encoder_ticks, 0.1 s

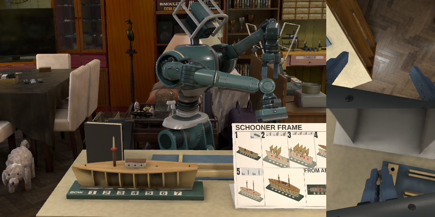R joints 97 39 -105 68 -101 71 64, 643 -327 162, 33 -19 -92, -51 -86 0, 7. L joints 130 30 -109 103 -57 85 -114, 405 101 317, 0 0 -100, 0 100 0, 110. Torso joints 491. Base. Camera 1262 -1717 667, -63 74 -25, 76 65 -2
3151,2491,853,2825,897,2857,2772,7,3525,2390,805,3225,1405,3018,753,110,491,0,0,2048

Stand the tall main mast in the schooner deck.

3152,2491,853,2825,897,2857,2772,0,3525,2390,805,3226,1405,3018,753,110,491,0,0,2048
